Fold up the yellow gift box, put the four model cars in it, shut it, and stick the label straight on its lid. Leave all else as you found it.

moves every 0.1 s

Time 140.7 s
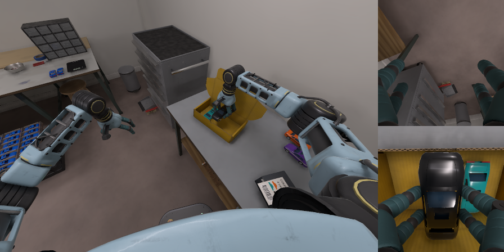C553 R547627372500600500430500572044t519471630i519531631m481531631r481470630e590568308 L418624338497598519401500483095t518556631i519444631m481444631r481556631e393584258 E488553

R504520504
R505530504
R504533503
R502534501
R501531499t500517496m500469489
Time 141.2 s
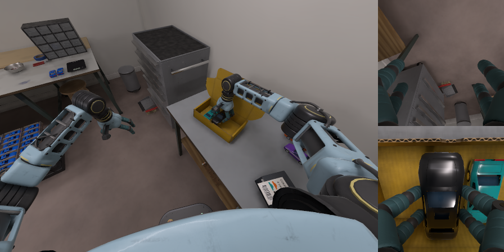C553 R548639373500600499430500572044t519471630i519531631m481531631r481470630e587572308 L418624338497598519401500483095t518556631i519444631m481444631r481556631e393584258 E488553

R500527498
R499521499
R493515506
R485509514
R479504521
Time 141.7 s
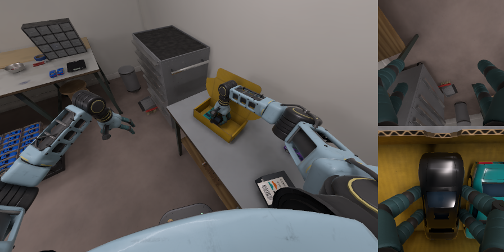C553 R545647376500600499430500572044t519470630i519531631m481531631r481470630e581575309 L418624338497598519401500483095t518556631i519444631m481444631r481556631e392584258 E488553

R477501522
R482499516
R491499507
R504498494
R516498484
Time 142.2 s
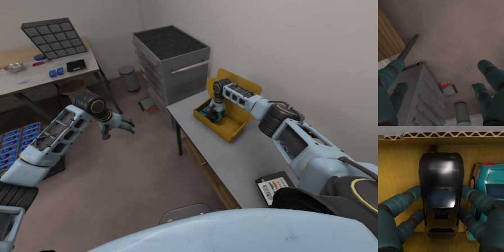C553 R542647380500600500430500572044t519470630i519531631m481531631r481470630e571575312 L419624338497598519401500483095t518556631i519444631m481444631r481556631e393584258 E488553

R523499477
R525499473e541499486
R525499472500500500500
R525499472
R525499472
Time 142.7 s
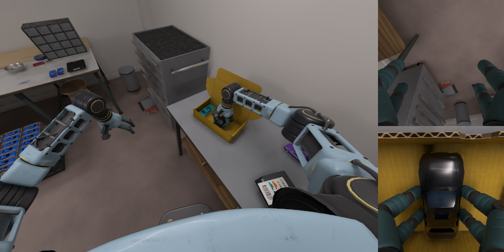C553 R551647370500600501430499572044t519470630i519531631m481531631r481470630e588575306 L418624338497598519401500483095t518556631i519444631m481444631r481556631e393584258 E488553

R525499474
R518500480
R510500489
hold
hold
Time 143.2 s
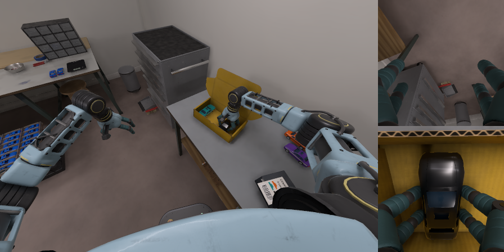C553 R556647365500600500430500572044t519470630i519531631m481531631r481470630e596574301 L418624339497598519401500483095t518556631i519444631m481444631r481556631e392584258 E488553

R500499499
hold
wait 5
R501499498t500509498i500484496m500484496r500515496
Rt500499500i500499500m500499500r500499500
Rt500498500i500502500m500502500r500498500
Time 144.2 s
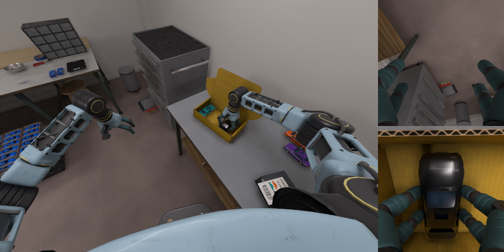C553 R557647365500600500430500572046t519469630i519531631m481531631r481469630e596574301 L418624338497598519401500483095t518556631i519444631m481444631r481556631e393584258 E488553

R500499499t500497500i500504500m500504500r500497500
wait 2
Rt500499500i500501500
hold
R500496499r500499500
R500489499t500499501r500499501
